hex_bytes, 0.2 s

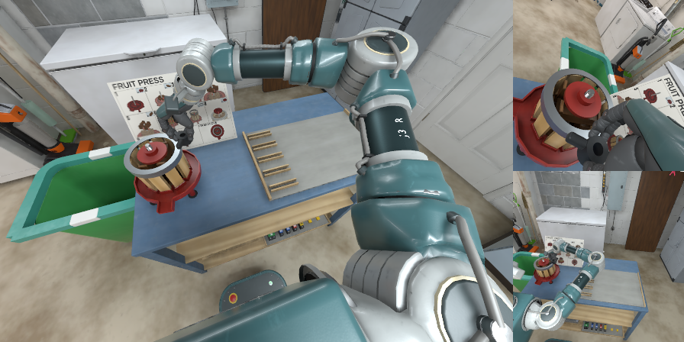R -218 356 373, 1 100 0, -98 1 20, 26, tips 15 25 124, 25 65 125, 7 67 125, -10 43 56, -22 42 51. Base. Head -18 55. Camera 590, 0 82 57, 100 0 0

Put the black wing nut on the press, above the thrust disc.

8AEA2B7428087F44EBE2C800800800800800800800800800800800800800800800800800800800800
